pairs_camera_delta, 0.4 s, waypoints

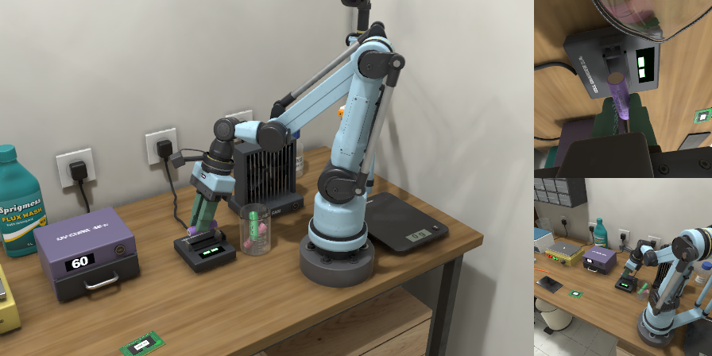R -144 97 1209, -30 92 26, 55 39 -74, 17. Camera 738, -1 -88 -47

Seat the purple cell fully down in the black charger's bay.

position x=+1 y=+5 z=+4 rotation rx=-0.1 ry=+0.7 rz=+0.2 grip=-17
